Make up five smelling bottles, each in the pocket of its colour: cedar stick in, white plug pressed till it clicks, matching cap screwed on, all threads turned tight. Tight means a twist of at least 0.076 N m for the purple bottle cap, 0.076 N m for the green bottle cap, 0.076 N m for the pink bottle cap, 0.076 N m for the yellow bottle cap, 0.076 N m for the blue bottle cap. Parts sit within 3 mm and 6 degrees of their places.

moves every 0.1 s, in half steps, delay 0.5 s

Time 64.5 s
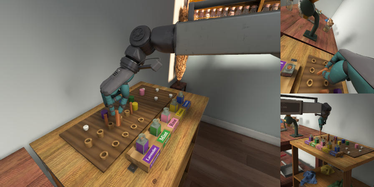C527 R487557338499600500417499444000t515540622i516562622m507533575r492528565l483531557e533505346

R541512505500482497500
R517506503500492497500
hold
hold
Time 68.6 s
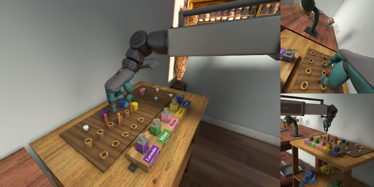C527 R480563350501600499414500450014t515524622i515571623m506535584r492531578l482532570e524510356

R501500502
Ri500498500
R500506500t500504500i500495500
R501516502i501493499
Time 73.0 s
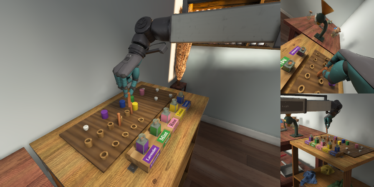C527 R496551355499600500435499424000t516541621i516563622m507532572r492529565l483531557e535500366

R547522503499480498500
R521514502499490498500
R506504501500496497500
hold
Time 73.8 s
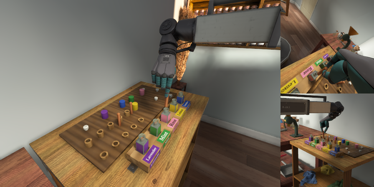C527 R526554356499600500469499405000t516541622i516563622m507533571r492529564l482531557e551502369

hold
hold
R501504502493500497500
R500508503489500495500
R500514503492500496500
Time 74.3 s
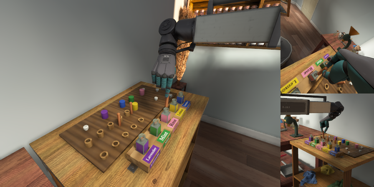C527 R526554356500600500469500405000t516541622i516563622m507533570r492529564l482531557e550503369

R498518501
R500526500
R500534500
R500538503
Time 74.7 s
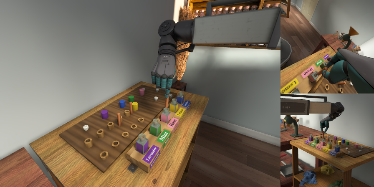C527 R526555356502600496469497405000t516541622i516563622m507533570r492529564l482531557e549504371

R500536503
R500528500
R500520500
R500512500
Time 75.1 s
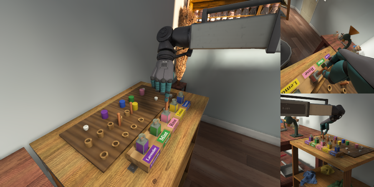C527 R526559356503600495469496405000t516541622i516563622m507533570r492529564l482531557e549508371

R500508503
hold
hold
hold
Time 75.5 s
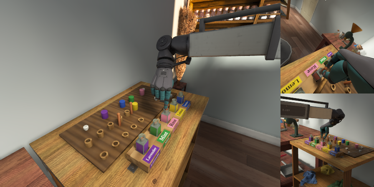C527 R526567356503600495469496405000t516541622i516563622m507533570r492529564l482531557e549515371

Rt501505498i501496499r500500499
R498502501500498500500t500499500i500499500r500500499
Ri500501500r499500500
Rt500499500r499500500
R501502502t500499500i500501500r500500499
Rt500498500r500500499
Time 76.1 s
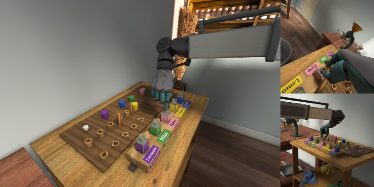C527 R526568356503600495469496405000t516541621i516563622m507533570r492529564l482531557e549515371

Rt499493500i499504500m500500501r500500501l500500501
R493488500500504500500t499484500i499509500m500502505r500500505l500501504
R481466501500512500500t499479501i499510500m500502510r500502510l500500506
R458462500500520500500t500487501i500505500m500501506l500500509
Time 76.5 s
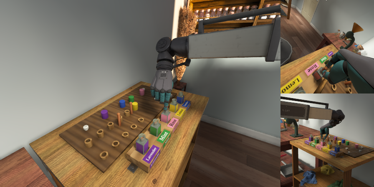C527 R526568356503600495470496405000t516541621i516565623m507533570r492529565l482531557e548515371

R433478499503530500500t500496501i501500500m500502509r499502508l500501507
R417494498503536500500i500498500m500501506l500501506
R413502499503538500500t500502500i500498500m499501506l500501505
R410506498504538502500m499501504
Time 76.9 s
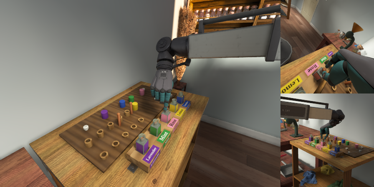C527 R525566356503600495468496405006t515531621i515571623m507534573r492529567l482532559e548513371

R410508498504538502500l500500502
R413510499502538503500
R413514499504538502500
R424520498504534502500
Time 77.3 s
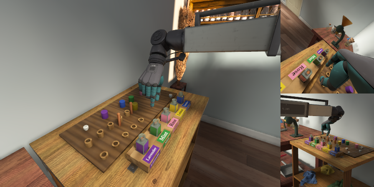C527 R510561356502600496447498415016t515523622i515573623m507535583r491531577l482532568e539510369

R443530499504528502500
R466526500501518502500
hold
R498504501501502502500
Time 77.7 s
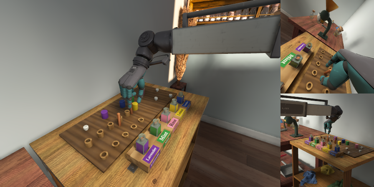C527 R491563355500600498426499433015t515524622i515571623m506536586r491531578l482532570e528511364

hold
Ri500498500
R501506502t500504500i500494500
R501514502t500505500i501493499
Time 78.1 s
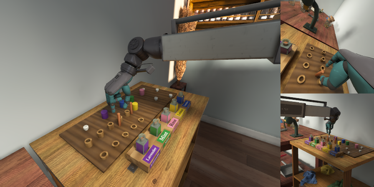C527 R480568355500600499415500447015t515524622i515571623m506536586r491531578l482532570e523515361

R501520502i501493499
R501522502t499504500
R501520502t499504500i499501500
R501516502t500504500
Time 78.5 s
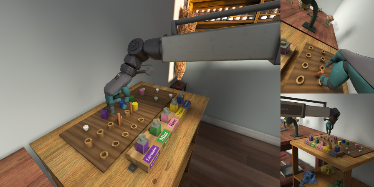C527 R480568355499600500415500447015t515524622i515570623m506536586r491531578l482532570e523516361

Rt500505500
Rt500505500
R498500501t500505500i500502501
Rt500504500i500505501
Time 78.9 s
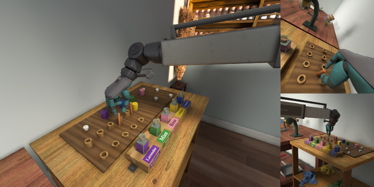C527 R480573355500600500415500447005t515529622i516563622m506536586r491531578l482532570e523520361

Rt500504500
R501500502t500504500
Rt500504500
Rt500504500
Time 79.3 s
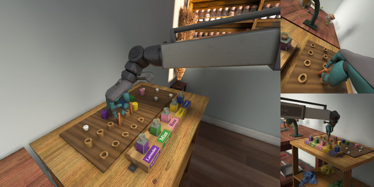C527 R480574355499600500415499447001t515535622i515565622m506536587r491531578l482532570e523521361

Rt500505500
Rt500503498i500493499m500499499
Rt500505498i500492499m501498496r500499496l501500498
Rt499503499i500495499m500499500r501500500l500500501
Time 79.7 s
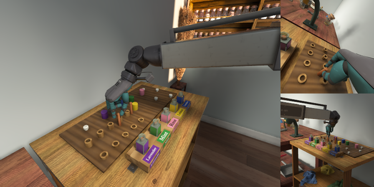C527 R480574355499600500415500447000t515539622i515569623m506536587r491531578l482532570e523521361

Rt500502499i500501500
Rt500507497i500497500m500499499r500500499l500500501
Rt501512494i501492498m501498496r500499496l501499496
Rt501512495i502489498l502499496
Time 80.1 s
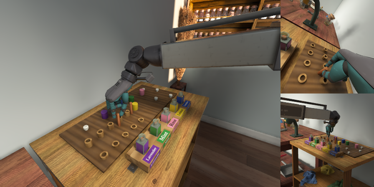C527 R480574355499600500415500447000t516541622i515566623m506537587r491531578l482532570e523521361

Rm500498496r500499496l502500496
Rm500498496r500499496l502500496
Rm500498496r500499496
Rt500512496i501490498m500498496r500499496l501499496
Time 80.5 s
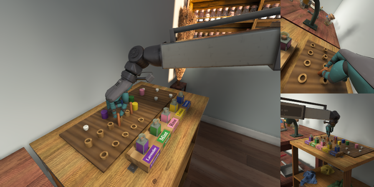C527 R480574355499600500415500447000t516541622i515565623m506536586r492531577l482532570e523521361

R504492502500498500500m500498496r500499496l501499496
R508478504500494500500
R527468510500486500500t500513495m501499496r500499496l500500497
R552462517500474500500m501499496r500499496
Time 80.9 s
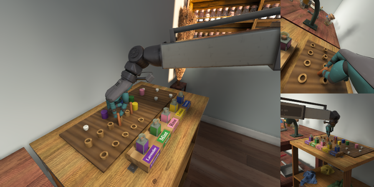C527 R480574355499600500415500447000t516542621i516564623m506535583r492530573l483531564e523521361

R569462524500466500500
R576466527499464498500m500499496r500500497l500501499
R579468527499462498500
R582470527499462498500m500499496
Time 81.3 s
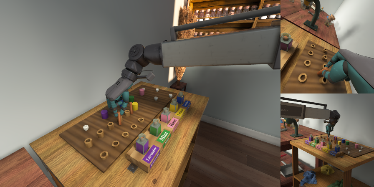C527 R481572355499600500416500446000t516541622i516563622m506535581r492529569l484530560e524519361

R582472527499462498500m500499496r500501498
R582472527499462498500
R582472527499462498500t501513494m500499496
R582474527500462497500m500499496
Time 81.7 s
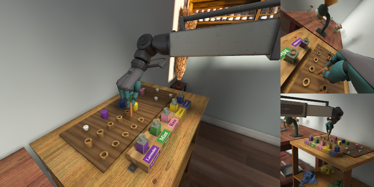C527 R494565359499600500430500428000t516541622i516563622m507535579r492528566l483530557e532512368

R582476527500462497500
R583478526499462498500t501512495m501499497
R575488525499466498500
R557504521500474497500
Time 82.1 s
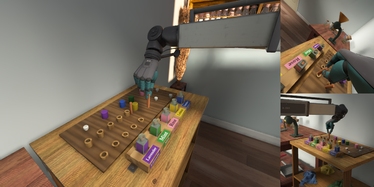C527 R514557366499600500456500410000t515541622i516563622m506534575r492529564l483531557e544505378

R535512514500482497500
R515508507
hold
hold
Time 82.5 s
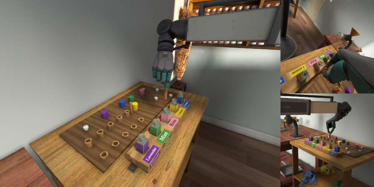C527 R530553371499600500480500402000t515542622i516563622m507533572r492529564l483531557e551502382

R498504501496500498500
R498508501494500499500
R500512503
R501518502
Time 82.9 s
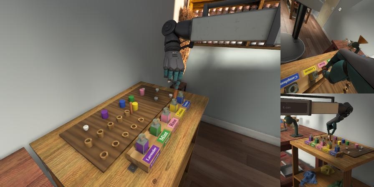C527 R538554374500600500493500400000t516542622i516563622m507533571r492529564l483531557e554503384

R500526500
R498534501
R498538501
R500538500
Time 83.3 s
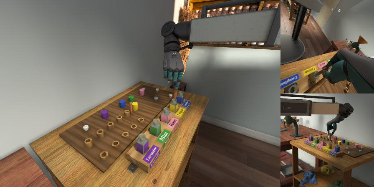C527 R538555373500600498493498400000t516542622i516563622m507533571r492529564l483531557e554505385

R500528500
R500518503
R500512503
R500508500
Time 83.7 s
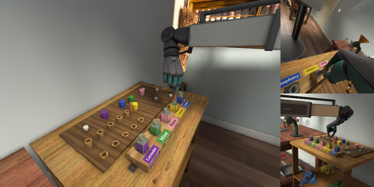C527 R538561374500600498493498400000t516542622i516563622m507533571r492529564l483531557e554511385

R500504500
hold
hold
Rt501506498i501495499
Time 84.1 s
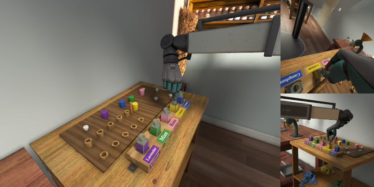C527 R538567374501600498493498400000t516542622i516563622m507533571r492529564l483531557e554514385

R498502501500498500500t500499500i500499500r500500499
Ri500501500r500500499
Rr499500500
R501500502t500499500i500501500r499500500
Ri500501500r500501500
